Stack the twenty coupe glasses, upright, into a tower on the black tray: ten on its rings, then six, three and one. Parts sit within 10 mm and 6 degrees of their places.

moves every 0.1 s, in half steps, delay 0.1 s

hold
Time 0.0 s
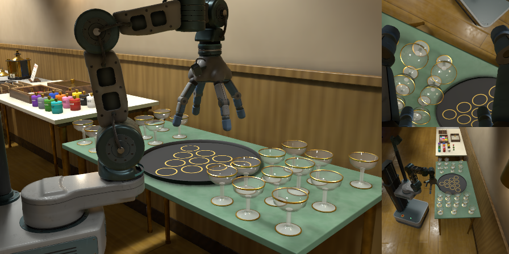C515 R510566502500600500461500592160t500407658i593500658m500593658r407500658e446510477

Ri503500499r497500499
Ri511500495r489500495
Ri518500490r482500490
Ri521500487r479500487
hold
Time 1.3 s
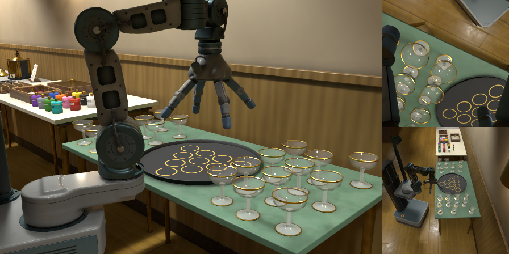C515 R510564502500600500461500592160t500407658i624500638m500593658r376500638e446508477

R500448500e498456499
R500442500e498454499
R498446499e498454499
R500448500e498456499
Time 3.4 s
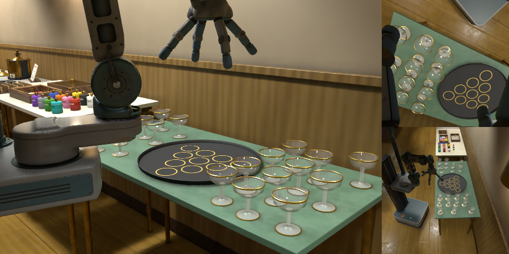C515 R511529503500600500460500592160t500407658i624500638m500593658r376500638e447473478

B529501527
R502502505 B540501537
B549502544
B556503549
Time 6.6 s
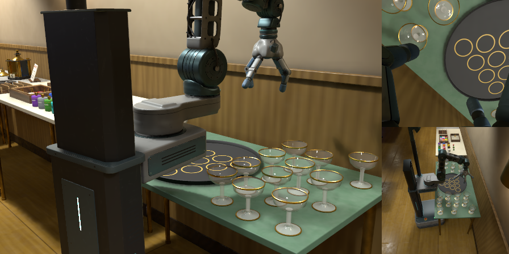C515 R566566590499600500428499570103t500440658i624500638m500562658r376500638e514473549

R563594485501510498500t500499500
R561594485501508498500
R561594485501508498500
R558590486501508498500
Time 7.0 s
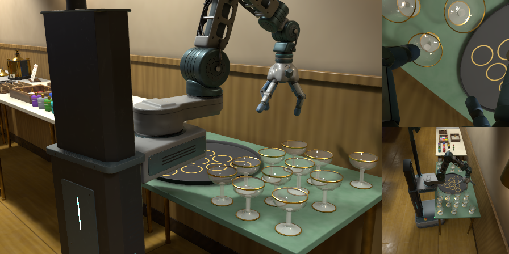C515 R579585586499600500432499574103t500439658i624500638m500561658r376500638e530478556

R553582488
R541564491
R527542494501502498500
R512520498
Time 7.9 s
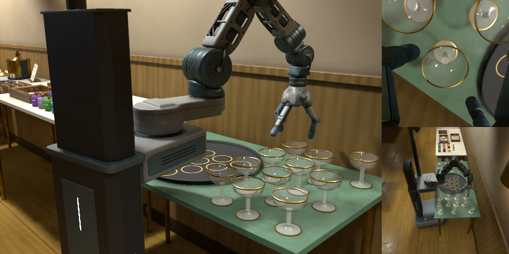C515 R588600584500600500434500576103t500439658i624500638m500561658r376500638e543485559

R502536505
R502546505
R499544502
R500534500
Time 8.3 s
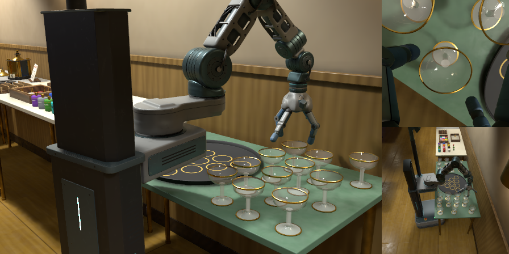C515 R589608585499600500434500576103t500439658i624500638m500561658r376500638e548489562

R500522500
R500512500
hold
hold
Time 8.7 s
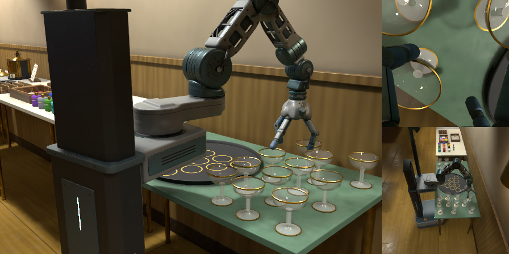C515 R589612585500600500434500576104t500439658i624500638m500561658r376500638e549491563

hold
R500490500
R500478500
R500462500
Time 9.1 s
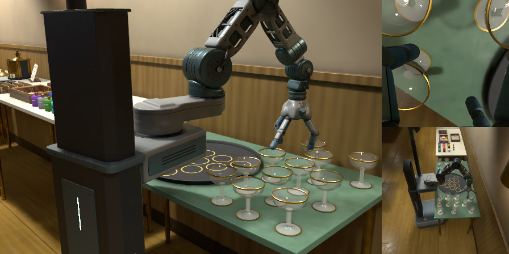C515 R589610585500600500434500576104t500439658i624500638m500561658r376500638e548489562

R500452500
R500456500
R500470500
R500486500
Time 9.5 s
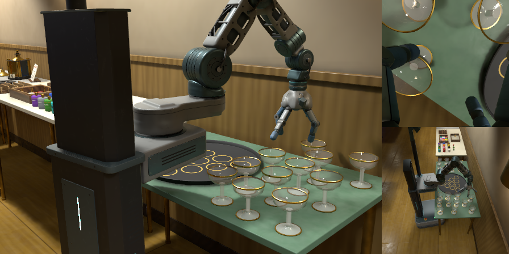C515 R589602585500600500434500576104t500439658i624500638m500561658r376500638e544485560

hold
hold
hold
R506498501500504500500
R513498501500510500500
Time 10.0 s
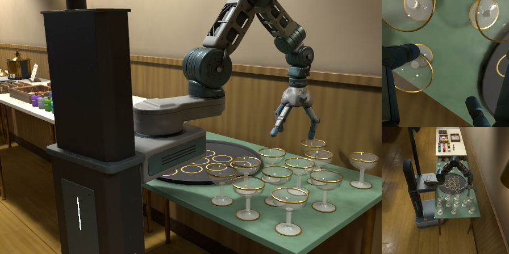C515 R589601585500600500435500576103t500439658i624500638m500561658r376500638e544485560

R514498502500520500500
R514500502500528500500
R514498502498534499500
R514498502498538499500
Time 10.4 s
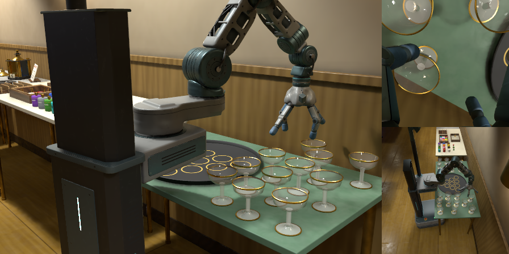C515 R592600585500600500451500587103t500439658i624500638m500561658r376500638e545486560

R516498503500538500500
R514500502500538500500
R515500500500538500500
R514500502501538498500
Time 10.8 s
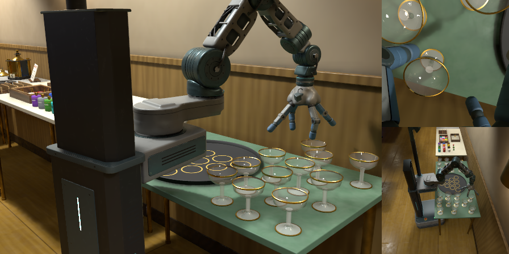C515 R595600586500600499478500597103t500439658i624500638m500561658r376500638e547488561

R514500502501538498500
R514500502500540500500
R514500502500538500500
R516500503500538500500
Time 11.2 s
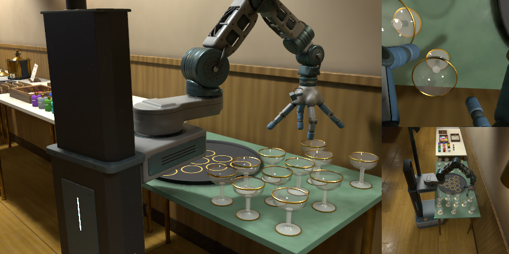C515 R598600586500600500506500600103t500439658i624500638m500561658r376500638e548489562

R516500503500538500500
R514502502500538500500
R515500500500538500500
R515500500500538500500
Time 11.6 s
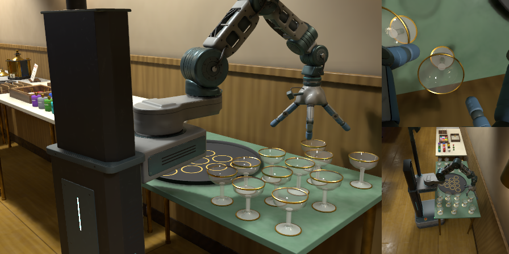C515 R602600586500600500534501594103t500439658i624500638m500561658r376500638e550491563

R514502502500536500500
R514502502501532498500
R514502502501524498500
R513502501500514500500
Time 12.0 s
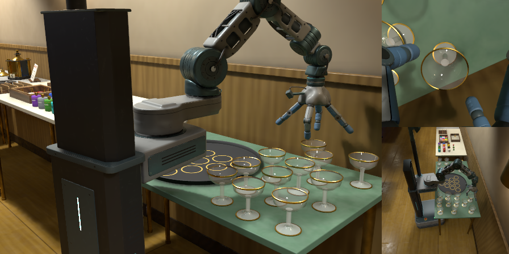C515 R605601587500600500555500583104t500439658i624500638m500561658r376500638e551493563

R508500501
hold
hold
R498500499500500500500
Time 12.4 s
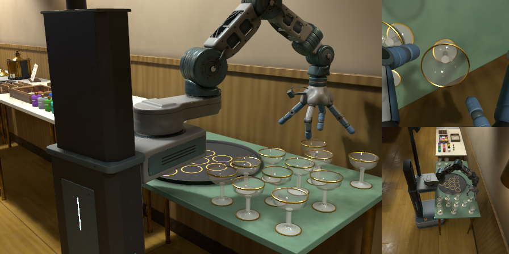C515 R606601587500600500557500582103t500439658i624500638m500561658r376500638e552494563

R500504500
R498520499
R498536499
R499544497
R501540498
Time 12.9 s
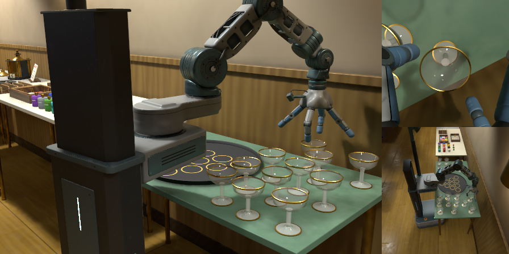C515 R606606587500600500557501582104t500439658i624500638m500561658r376500638e554497564

R500532500
R499520502
R500510500
hold
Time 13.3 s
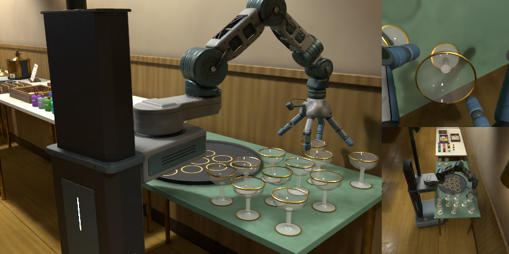C515 R606612587500600500557500582104t500439658i624500638m500561658r376500638e556499565

hold
hold
Rt500510500i502500498m500492500r498500498
hold
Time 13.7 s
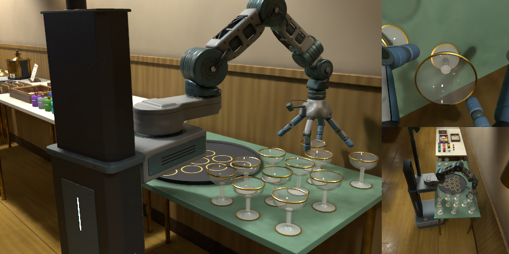C515 R606612587500600500557500582100t500441658i624500638m500560658r376500638e556499565

Ri502500498m500492500r498500498
Ri502500498m500493500r498500498
Ri502500498m500493500r498500498
Ri502500498r498500498
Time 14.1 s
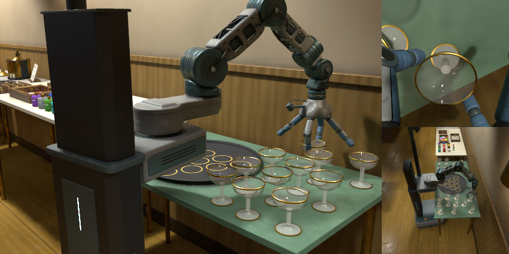C515 R606612587500600500557500582084t500448658i626500636m500551658r374500636e556499565

Ri502500498m500492499r498500498
Ri502500498m500492499r498500498
Rt500502499i502500498m500492499r498500498
Rt500503499i502500498m500492499r498500498
Rt500505499i502500498r498500498
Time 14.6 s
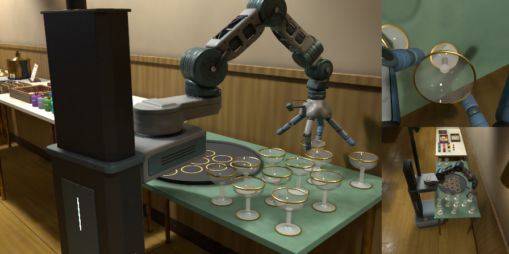C515 R606612587500600500557500582082t500447657i629500633m500548658r371500633e556499565

Rt500506499
R500498500
R499490502
R495478502
R486460503
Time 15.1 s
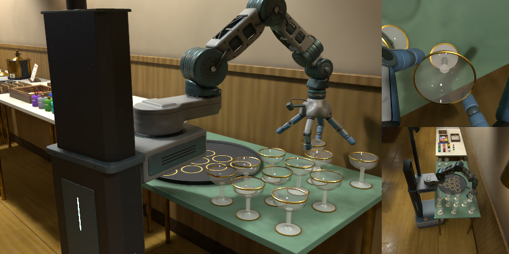C515 R605610587500600500557500582082t500448657i630500632m500548658r370500632e555498565

R474448504
R450452509
R427464512
R408476517
